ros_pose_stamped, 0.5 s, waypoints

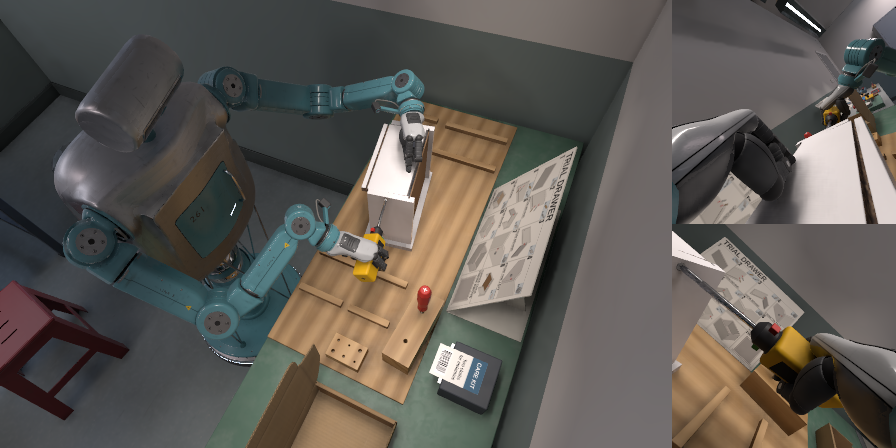R 563 48 182, 31 6 -95, 95 7 31, 0, tips 19 54 99, 25 50 112, 5 41 99. L 544 303 248, 25 -63 -74, -49 57 -65, 0, tips 21 -44 80, 18 -46 124, 6 -44 75. Base. Camera 795 -370 1172, -32 42 -85, 88 46 -11
right_pose: {position: {x: 0.5629, y: 0.0481, z: 0.1820}, orientation: {x: 0.671, y: 0.724, z: 0.129, w: 0.094}}
right_gripper: {position: 0.0000}
right_thumb: {thumb_x: 0.0190, thumb_y: 0.0539, thumb_z: 0.0993}
right_index: {index_x: 0.0245, index_y: 0.0496, index_z: 0.1117}
right_middle: {middle_x: 0.0050, middle_y: 0.0408, middle_z: 0.0991}
left_pose: {position: {x: 0.5435, y: 0.3025, z: 0.2484}, orientation: {x: -0.287, y: 0.887, z: -0.361, w: 0.022}}
left_gripper: {position: 0.0000}
left_thumb: {thumb_x: 0.0208, thumb_y: -0.0439, thumb_z: 0.0803}
left_index: {index_x: 0.0176, index_y: -0.0455, index_z: 0.1237}
left_middle: {middle_x: 0.0058, middle_y: -0.0437, middle_z: 0.0746}
base: {forward: 0.0000, left: 0.0000, turn_left: 0.000}

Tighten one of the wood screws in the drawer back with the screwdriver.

right_pose: {position: {x: 0.5619, y: 0.0480, z: 0.1855}, orientation: {x: 0.668, y: 0.726, z: 0.128, w: 0.099}}
right_thumb: {thumb_x: 0.0248, thumb_y: 0.0773, thumb_z: 0.0787}
right_index: {index_x: 0.0168, index_y: 0.0364, index_z: 0.1015}
right_middle: {middle_x: 0.0055, middle_y: 0.0304, middle_z: 0.0847}
left_pose: {position: {x: 0.5422, y: 0.3031, z: 0.2402}, orientation: {x: -0.287, y: 0.889, z: -0.356, w: 0.016}}
left_thumb: {thumb_x: 0.0209, thumb_y: -0.0443, thumb_z: 0.0803}
left_index: {index_x: 0.0165, index_y: -0.0470, index_z: 0.1238}
left_middle: {middle_x: 0.0058, middle_y: -0.0434, middle_z: 0.0747}
base: {forward: 0.0000, left: 0.0001, turn_left: 0.000}
